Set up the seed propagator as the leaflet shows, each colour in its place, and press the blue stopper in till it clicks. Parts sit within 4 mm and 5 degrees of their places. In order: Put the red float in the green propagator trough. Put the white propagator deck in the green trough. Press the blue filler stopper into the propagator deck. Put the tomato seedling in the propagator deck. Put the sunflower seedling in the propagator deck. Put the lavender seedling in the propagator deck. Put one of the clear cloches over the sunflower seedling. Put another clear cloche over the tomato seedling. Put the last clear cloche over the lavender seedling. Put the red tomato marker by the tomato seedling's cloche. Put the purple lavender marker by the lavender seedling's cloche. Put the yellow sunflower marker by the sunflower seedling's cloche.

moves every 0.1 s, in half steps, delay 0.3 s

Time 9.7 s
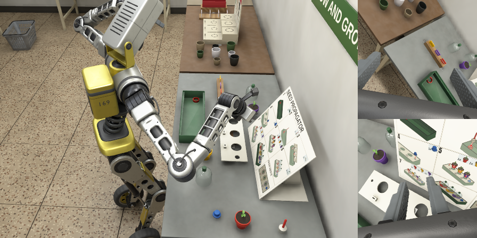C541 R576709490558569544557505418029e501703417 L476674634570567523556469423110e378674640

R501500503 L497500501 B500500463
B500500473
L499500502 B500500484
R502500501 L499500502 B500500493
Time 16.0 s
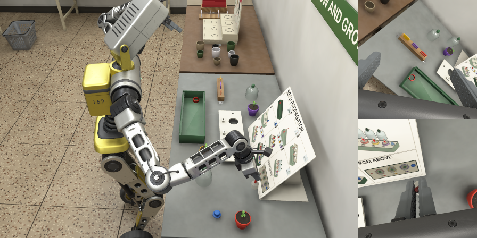C541 R573735439547588500501500400007e484710411 L498674622574567507537469412110e404675649

R448496595502478501500
R448496595500478500500e516524523
R450496596500478500500
R453496596502478501500
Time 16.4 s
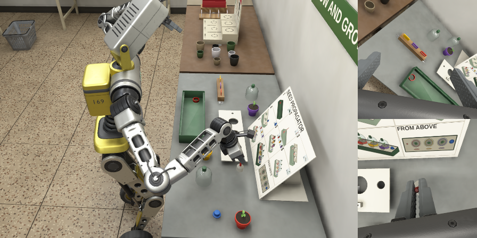C541 R563735457547588507516500401007e483711412 L498674622574567507537469412110e404675649

R456494598502478501500
R457496599499478502500
R462496600499478502500
R464496601500478500500
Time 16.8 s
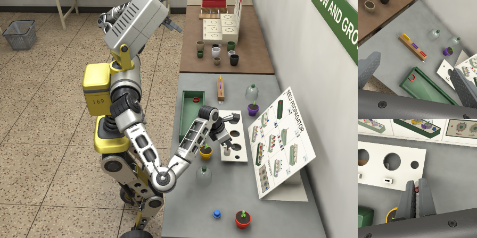C541 R552734479545588515532500405007e488716417 L498674622574567507537469412110e404674649

R467496603501476498500e548508561
R471496604502478501500e551496561
R473496605502478501500e553486565
R476496604500478500500e551482568
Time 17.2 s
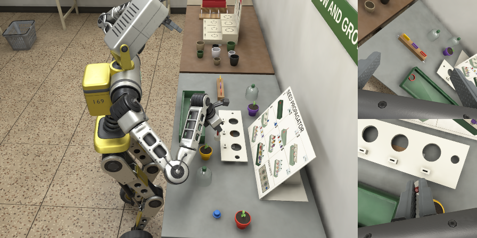C541 R544733501542588522547500412007e498721429 L498674622574567507537469412110e404674649

R479494604500478500500
R480494605502478501500
R479496606502478501500
R477496605501478498500
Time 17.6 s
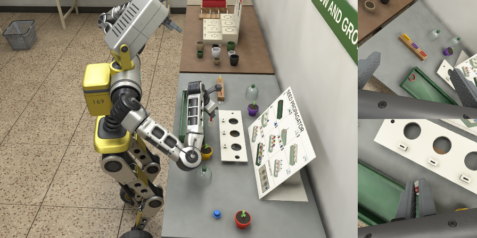C541 R539732524537588528561500421007e510719444 L498674622574567507537469412110e404675649

R479494604501478498500
R479494604500478500500
R477496605502478501500
R477496605503480499500
